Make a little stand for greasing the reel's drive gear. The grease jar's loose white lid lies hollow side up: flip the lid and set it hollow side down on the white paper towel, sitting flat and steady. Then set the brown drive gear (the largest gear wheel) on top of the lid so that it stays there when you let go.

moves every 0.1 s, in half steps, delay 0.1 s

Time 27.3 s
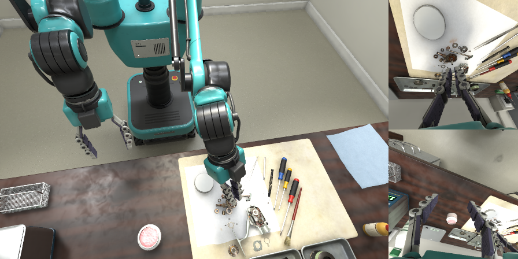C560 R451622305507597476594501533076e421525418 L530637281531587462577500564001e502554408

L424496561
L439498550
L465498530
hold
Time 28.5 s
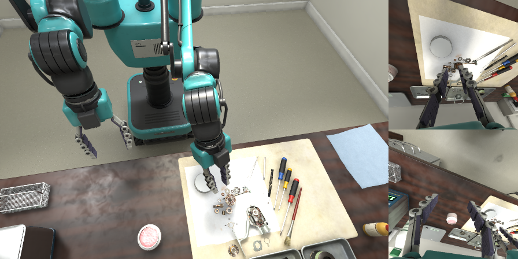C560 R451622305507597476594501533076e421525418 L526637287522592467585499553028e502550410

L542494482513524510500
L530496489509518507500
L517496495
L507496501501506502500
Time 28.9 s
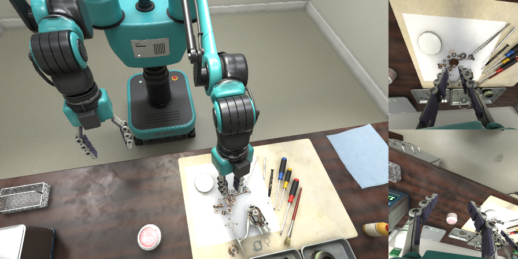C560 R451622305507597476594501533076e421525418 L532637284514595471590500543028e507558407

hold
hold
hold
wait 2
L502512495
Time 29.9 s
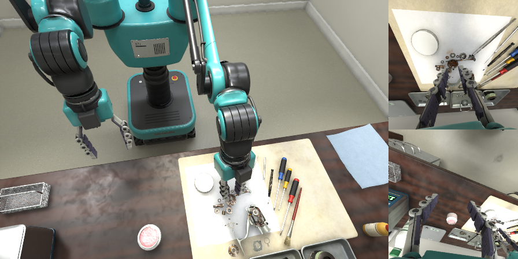C560 R451622305507597476594501533076e421525418 L533643282514595471591500542028e508563405

L504528494
L503518497
hold
hold
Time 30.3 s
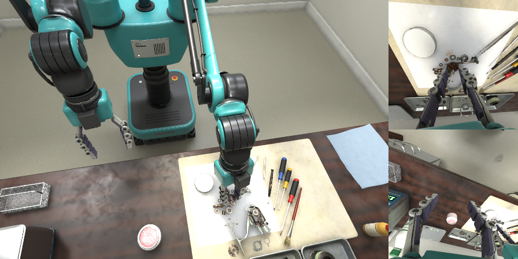C560 R451622305507597476594501533076e421525418 L534647280514595471591500542028e508567403

hold
hold
L499496503500500500472
hold
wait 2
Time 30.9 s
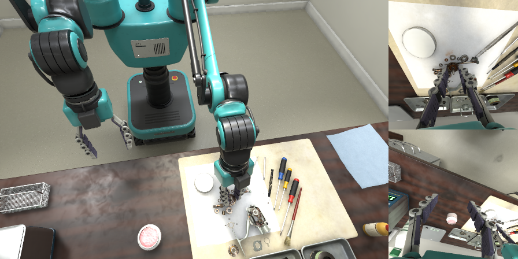C560 R451622305507597476594501533076e421525418 L534647280514595471591500542010e508567403

hold
hold
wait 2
L501480502
L497464503
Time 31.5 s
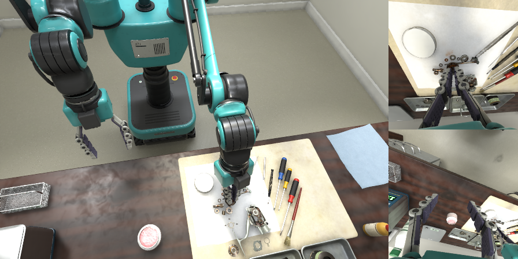C560 R451622305507597476594501533076e421525418 L534647280514595471591500542007e508567403

L486456513
L468458522
L451472534
L441486540
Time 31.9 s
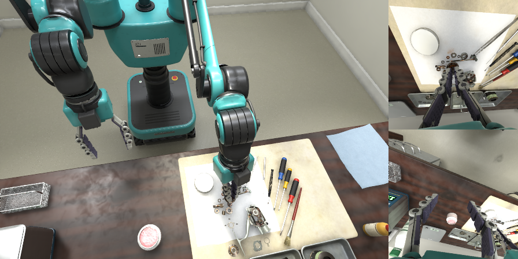C560 R451622305507597476594501533076e421525418 L532642282514595471591500542007e507562405

L436496544
L436500544
L443500539
L453500533
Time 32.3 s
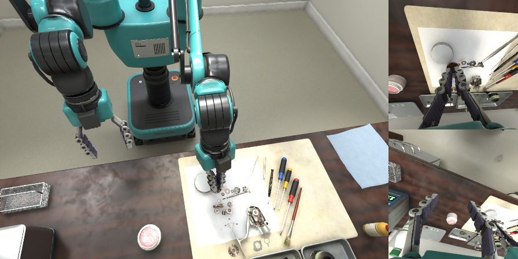C560 R451622305507597476594501533076e421525418 L520641289514594470591500542007e501549411

L472498521
hold
hold
hold
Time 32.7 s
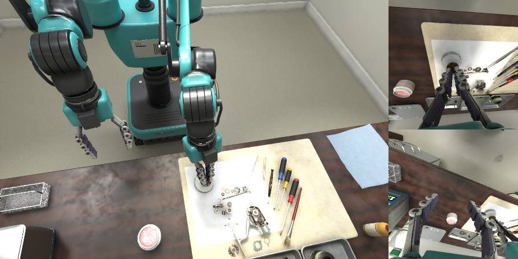C560 R451622305507597476594501533076e421525418 L515641293514595471591500542007e500547412

hold
L499496503
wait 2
L498502501
L498508501
L498512501
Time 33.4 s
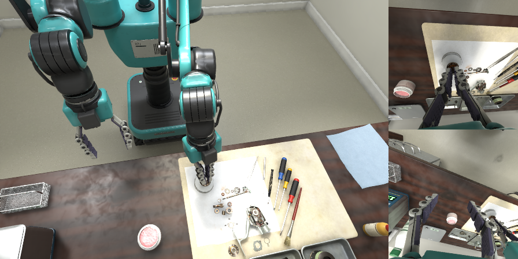C560 R451622305507597476594501533076e421525418 L515642293514595471591500542007e500548412

L499512503
hold
hold
hold
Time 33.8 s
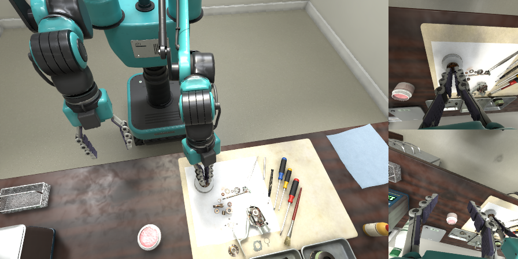C560 R451622305507597476594501533076e421525418 L514644293514595471591500542007e500548411

L501496502500500500533
hold
hold
hold
L501492502
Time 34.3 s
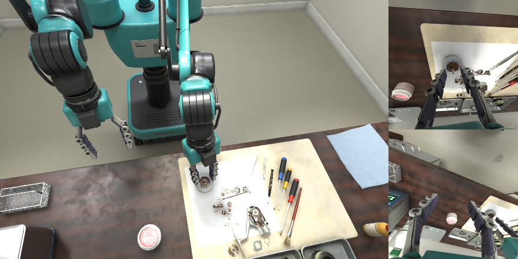C560 R451622305507597476594501533076e421525418 L515644293514595471591500542040e500548411

L501472502
L501448502
L502420510
L508402518
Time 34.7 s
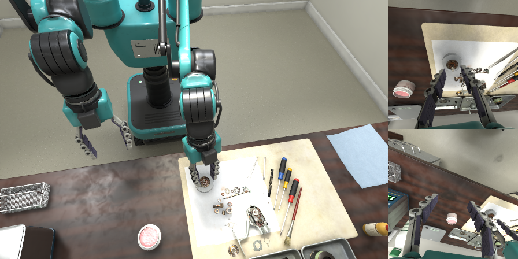C560 R451622305507597476594501533076e421525418 L515639293514595471591500542040e500545413

L515388535
L522386547
L522400547
L519422540
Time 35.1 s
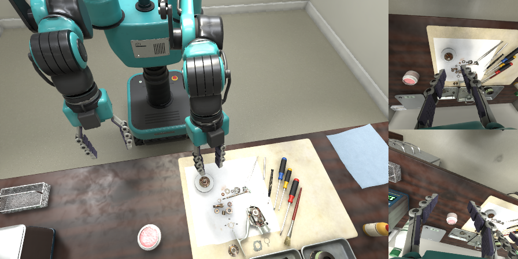C560 R451622305507597476594501533076e421525418 L517620298514595471591500542040e501534422

L512454523
L505478511
hold
hold
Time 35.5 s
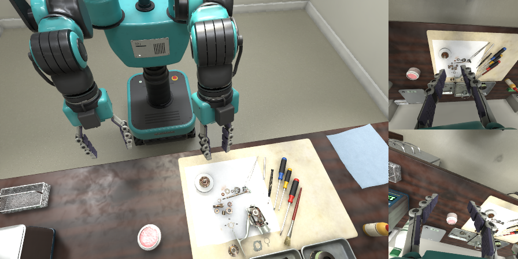C560 R451622305507597476594501533076e421525418 L519613302514595471591500542040e501531426

hold
L508504499500508500495
L517512493501518502500
L531524487503530501500
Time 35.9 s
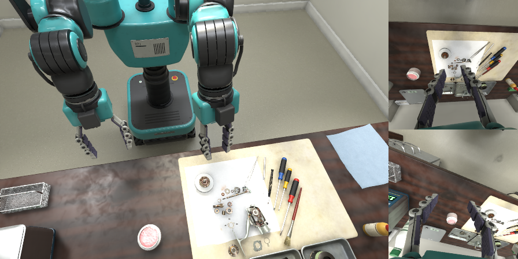C560 R451622305507597476594501533076e421525418 L520614302513595471592500538035e502532425

L540532481503540501500
L545536479503544501500
L545538479501546502500
L545538479501546502500
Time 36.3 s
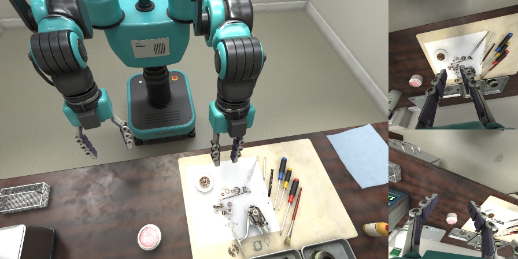C560 R451622305507597476594501533076e421525418 L528620298504595470599500514035e507537421

L545538479499548503500
L544536477498548501500
L544536477496548502500
L544536477496546502500
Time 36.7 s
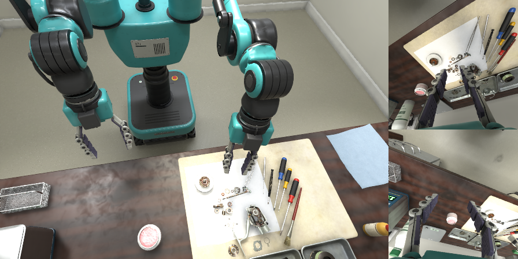C560 R451622305507597476594501533076e421525418 L536627294495595470599501485035e513546415

L545538479494546502500
L545540479492546501500
L543542479492546501500
L538548482492540501500
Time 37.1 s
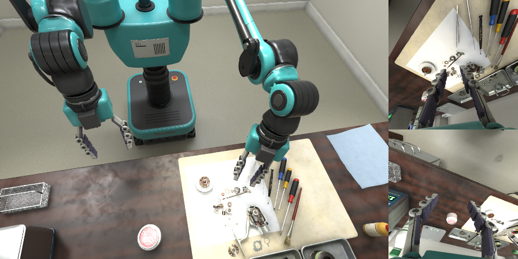C560 R451622305507597476594501533076e421525418 L544635290485594470591501458035e520558410

L529556486494530501500
L518558492496518500500
L506552498
L501532502
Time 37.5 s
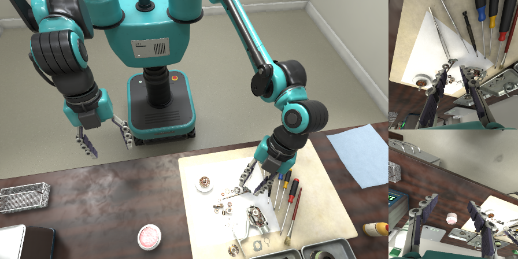C560 R452622305507597476594501533076e421525418 L548644288480593469584500446035e524567407

hold
L499500503
hold
hold
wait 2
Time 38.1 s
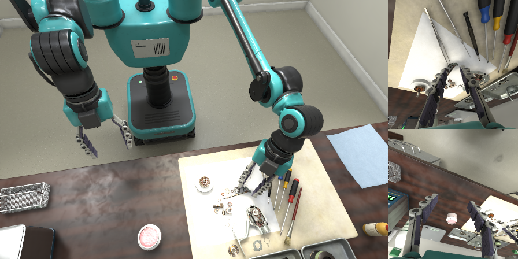C560 R451622305507597476594501533076e421525418 L548647288480593469584500446035e524569407

hold
hold
L496496502
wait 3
L498502501
L500508500
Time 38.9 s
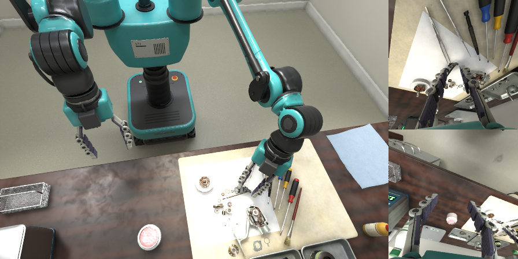C560 R451622305507597476594501533076e421525418 L548647287480593469584500446035e524570407

L499514498
L499514498
L498510501
hold
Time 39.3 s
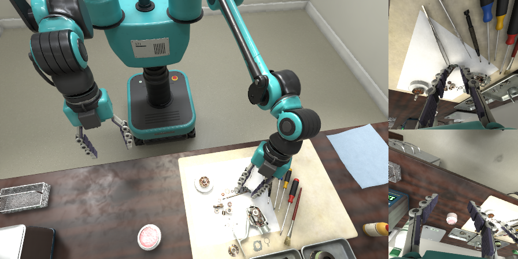C560 R451622305507597476594501533076e421525418 L548650287480593469584500446035e524572406

L499498503
hold
hold
hold
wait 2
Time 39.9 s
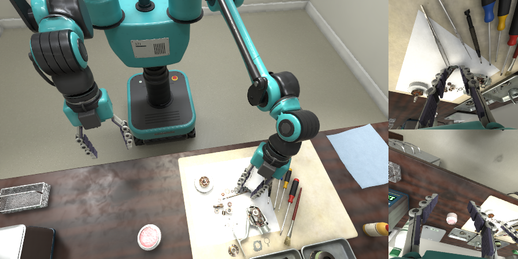C560 R451622305507597476594501533076e421525418 L548651287480593469584500446035e524572406

L499498503500500500489
hold
hold
hold
hold
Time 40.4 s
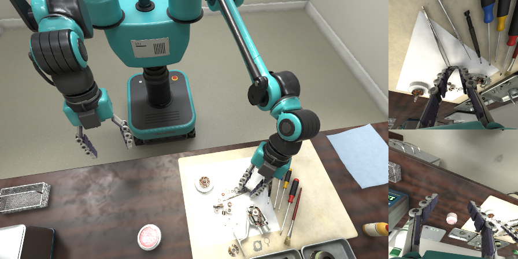C560 R451621306507597476594501533076e421525418 L548650287480593469584500446025e524572406

hold
hold
hold
hold
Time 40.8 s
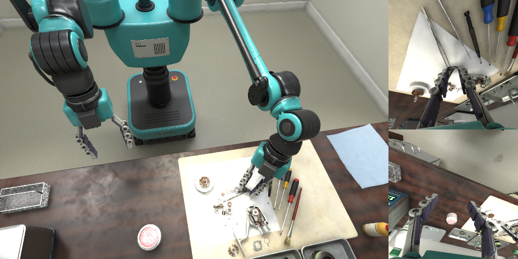C560 R451622305507597476594501533076e421525418 L548651287480593470584500446025e524572406

hold
hold
hold
hold
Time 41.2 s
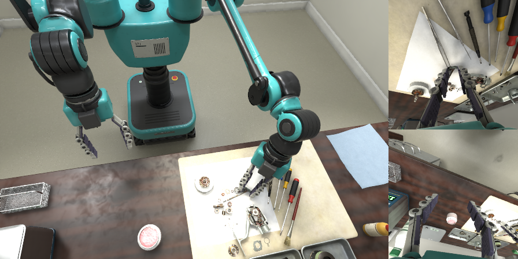C560 R451622305507597476594501533076e421525418 L548651287480593470584500446025e525572406

hold
hold
hold
hold
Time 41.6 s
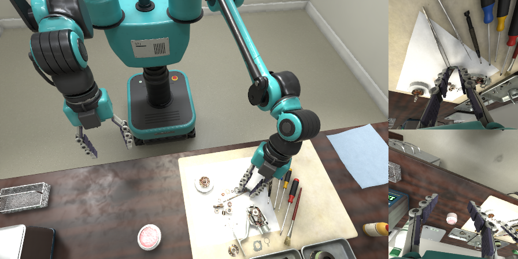C560 R451622305507597476594501533076e421525418 L548651287480593470584500446025e524572406

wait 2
L496496502
L496492502
L496488502
L498484501
hold
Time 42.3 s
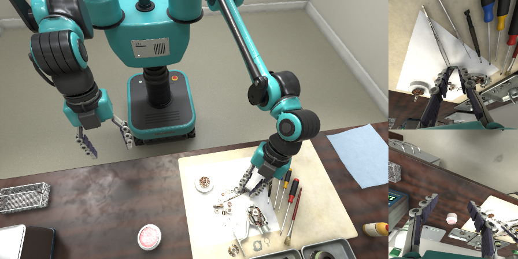C560 R451622305507597476594501533076e421525418 L548650287480593470584500446024e524571406

hold
hold
hold
hold
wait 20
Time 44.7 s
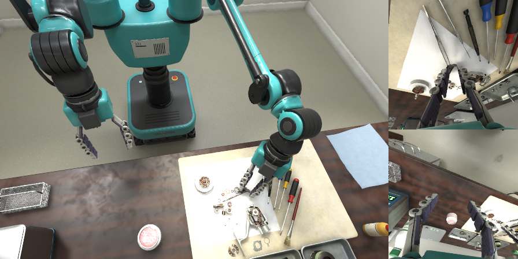C560 R451622305507597476594501533076e421525418 L548649287480593470584500446024e524571406

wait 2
L497478503500498500476
L494464502502494499500
L488462498504482498500
L482474494507470495500
L477486492507460495500
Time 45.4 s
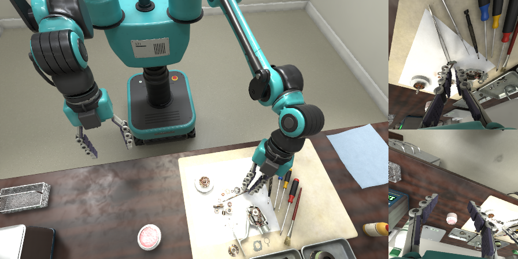C560 R451622305507597476594501533076e421525418 L547645287482594470586500449000e523569406

L477494492507456495500
L475498493507454495500
L476498495506454493500
L475498493504454494500
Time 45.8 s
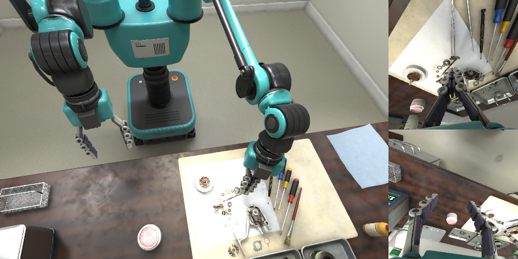C560 R451622305507597476594501533076e421525418 L543644285493595471597499476000e517566406

L475498493502454495500
L475498493502456495500
L475498493501456493500
L475498493499454494500
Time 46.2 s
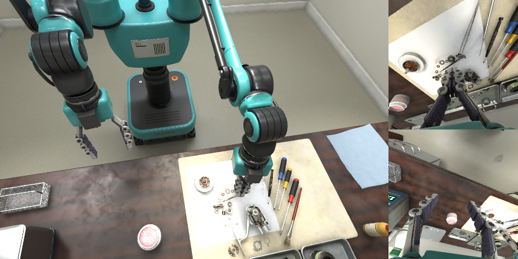C560 R451622305507597476594501533076e421525418 L539644283504596472600496503000e513566404

L475498493498454494500
L478500494498456494500
L479504496498462494500
L486516497498472494500
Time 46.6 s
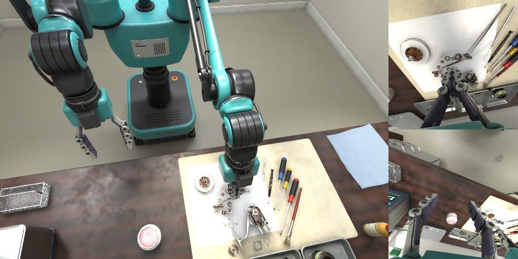C560 R451622305507597476594501533076e421525418 L535645282515595474595493530000e508568403

L490522498497484497500
L496518502
L499508503500498500500
hold
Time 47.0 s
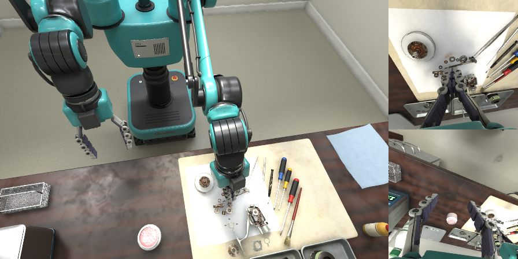C560 R451622305507597476594501533076e421525418 L533648281519595475592492539000e507569402

hold
hold
hold
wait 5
L501504502497500499500
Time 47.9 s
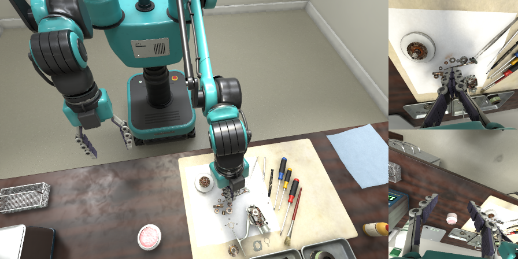C560 R451622305507597476594501533076e421525418 L533648281519595475592492539000e507570402

L501512502496498500500
L499514503496498500500
L499510503
hold
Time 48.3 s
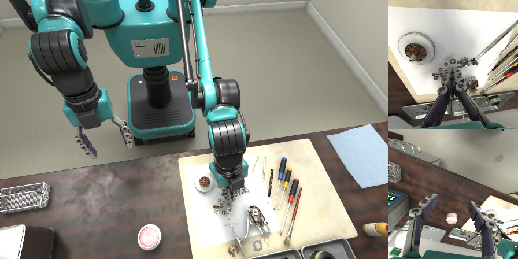C560 R451622305507597476594501533076e421525418 L533651281520594474591492540000e507569402

hold
L500496500
L501496497
L503496497
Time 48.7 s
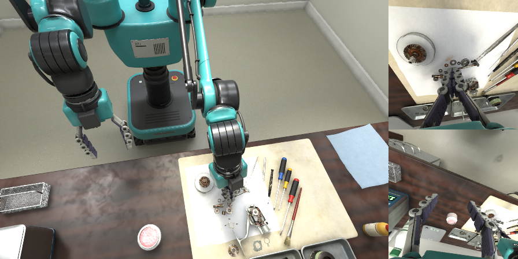C560 R451622305507597476594501533076e421525418 L533651281520594473591492540000e507570402

L504494494
L504494494
L504494494
L504496494
